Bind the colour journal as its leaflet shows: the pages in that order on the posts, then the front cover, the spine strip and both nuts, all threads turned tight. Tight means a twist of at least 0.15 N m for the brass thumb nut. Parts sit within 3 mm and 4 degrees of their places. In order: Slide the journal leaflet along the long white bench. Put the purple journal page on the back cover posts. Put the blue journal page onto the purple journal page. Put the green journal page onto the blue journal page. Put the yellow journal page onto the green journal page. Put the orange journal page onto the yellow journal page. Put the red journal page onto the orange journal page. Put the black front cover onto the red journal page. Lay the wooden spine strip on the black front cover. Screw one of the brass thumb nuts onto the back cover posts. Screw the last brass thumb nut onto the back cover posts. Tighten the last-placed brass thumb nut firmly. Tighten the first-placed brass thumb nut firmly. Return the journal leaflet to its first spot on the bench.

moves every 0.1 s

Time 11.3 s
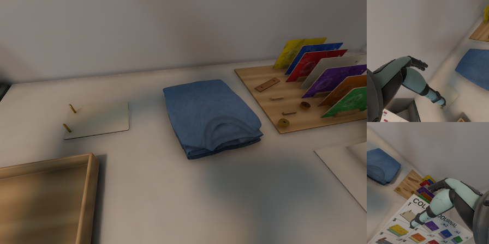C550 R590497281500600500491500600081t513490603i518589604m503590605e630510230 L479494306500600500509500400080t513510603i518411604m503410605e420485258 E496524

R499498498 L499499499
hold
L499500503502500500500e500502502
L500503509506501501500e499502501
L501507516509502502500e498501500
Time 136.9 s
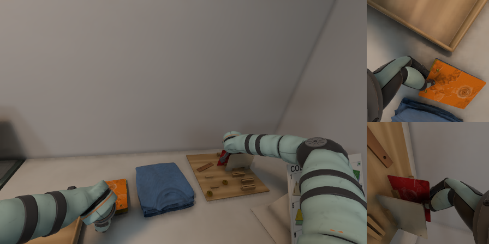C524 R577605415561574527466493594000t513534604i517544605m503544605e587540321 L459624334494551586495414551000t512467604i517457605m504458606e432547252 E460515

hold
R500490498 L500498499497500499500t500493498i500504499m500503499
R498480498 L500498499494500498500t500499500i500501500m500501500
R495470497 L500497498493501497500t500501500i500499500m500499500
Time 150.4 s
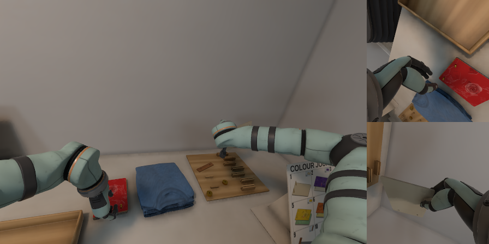C524 R563566398581527553449488585000t513533605i519541605m504545605e596530312 L464602328510569571459438566022t513478604i518443605m504443605e425541248 E460515

R473494480516487480500 L504449505496489473500
R474493480517487480500i498488495 L505449505496489473500
R474494481517487480500 L505449505496489472500
R474494481517487480500 L505449506496489472500
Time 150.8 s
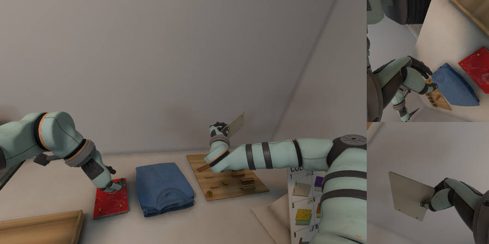C524 R551562390571488570429486569000t513533604i516543606m504544605e595532314 L466581331525567570428465559022t513478604i518443605m504443605e421540245 E460515

R474494481517487480500e491504508 L504450506496489472500
R475494482516487479500 L504450505495489472500
R474493482516487479500 L505450505495488472500
R475493482517487480500 L505450505496488473500
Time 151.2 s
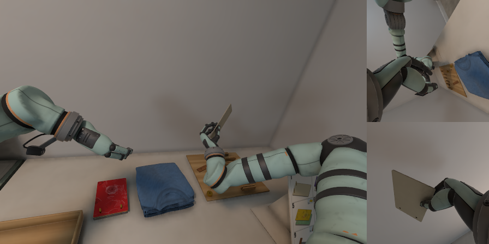C524 R539559382547452574414495551000t514533604i515543606m504544605e593534316 L469559334539558571411502546022t513478604i518443605m504443605e419541244 E460515

R476493483517487480500 L505450505496488473500
R476493484517487479500 L505451504496488472500
R476492484517487479500 L506451504496489472500
R476492484517487479500 L506451504496489472500
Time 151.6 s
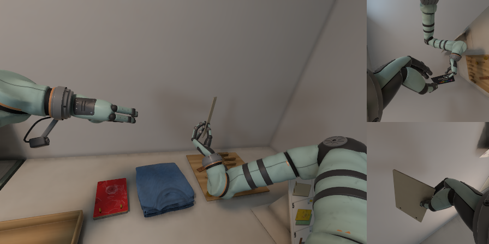C524 R528555375515425564407511534000t514533604i515543606m504543605e593535316 L472538337547546575414541530022t513478604i518443605m504443605e417543243 E460515

R476491484517487479500 L505453504497489473500
R476491485516487479500 L504462503497491478500
R476491485516487479500 L503472502498493484500
R476490485517486479500 L502484500499496491500
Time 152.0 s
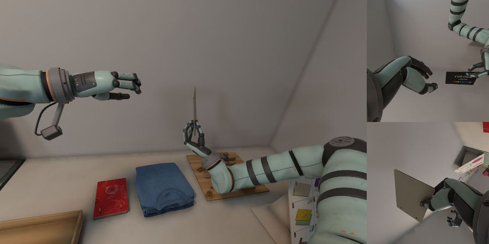C524 R516551368480412542407532521000t514533604i515543606m504543605e595534315 L474523339549535579426565518022t513478604i518443605m504443605e416545243 E460515

R476489485517486479500t502518492i501487495m500497498
R475490486517487479500
R475489486517487479500
R476489486516487479500
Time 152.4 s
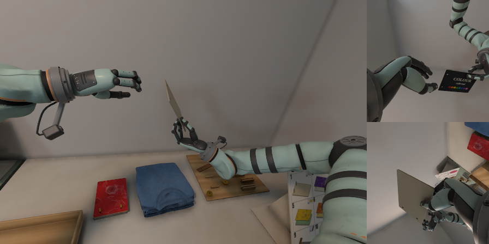C524 R504547360448416512417553514000t514533604i514544606m504543604e597532313 L474523339550534580427566517022t513478604i518443605m504443605e416545243 E460515

R477488487516488480500
R481489490513491484500
R486492493509494488500
R493495496505496493500t501518492i502486494
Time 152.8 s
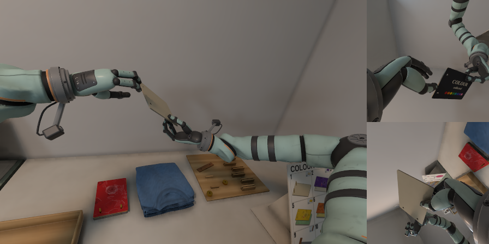C524 R496545355431428491428567514000t514533604i514544606m504543604e597531312 L474523339550534580427566517022t513478604i518443605m504443605e416545243 E460515

R498497498
L500498498
Ri496490496
hold
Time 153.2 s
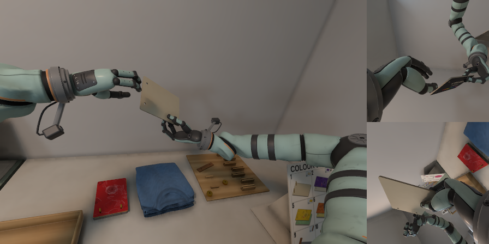C524 R496545355431429490428568514000t513533604i521541605m504546605e597531312 L474523339550534580427566517022t513478604i518443605m504443605e416545243 E460515

hold
hold
L500498497
Rt504518493m500493497
